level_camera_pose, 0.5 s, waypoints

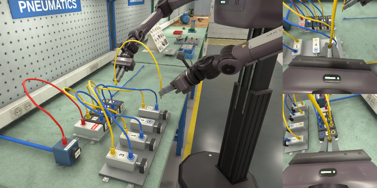R -124 373 945, -33 61 -72, -91 2 42, 12. L 87 350 746, -71 61 35, 47 3 88, 12. Base. Camera 510, 0 43 90, 100 0 0
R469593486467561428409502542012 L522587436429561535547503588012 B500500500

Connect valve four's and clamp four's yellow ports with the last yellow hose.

R465600482457559432415500553000 L509600423422559520525500597000
